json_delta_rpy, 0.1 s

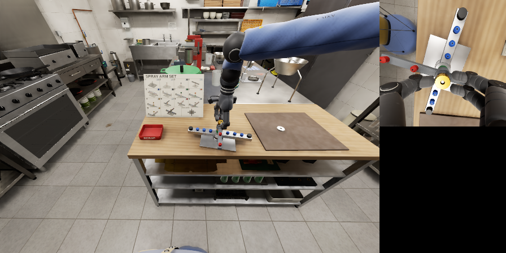R 684 -96 980, -1 0 -100, 98 17 -1, 32, tips 0 -28 159, 15 27 160, -15 26 160. Base. Camera 140 6 1410, 75 9 -65, 12 -99 0

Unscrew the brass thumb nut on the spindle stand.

{"arm": {"grip": 0.17, "thumb": {"thumb_x": 0.0, "thumb_y": 2.4, "thumb_z": 0.0}, "index": {"index_x": 0.0, "index_y": -2.5, "index_z": 0.0}, "middle": {"middle_x": 0.0, "middle_y": -2.5, "middle_z": 0.0}}}
